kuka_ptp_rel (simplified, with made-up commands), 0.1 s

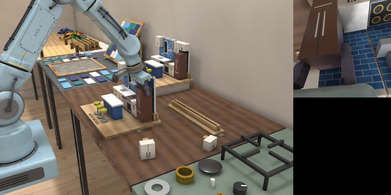R joints -18 32 -11 107 1 30 -7, 591 83 153, 26 1 -97, -1 100 0, 49. Torso joints 584. Base. Camera 88 -906 568, 44 82 -38, 88 -48 -2

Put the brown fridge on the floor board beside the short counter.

PTP_REL {A1 -0.11, A2 0.17, A3 -0.04, A4 0.19, A5 0.17, A6 -0.56, A7 0.26}
GRIP(42.7)
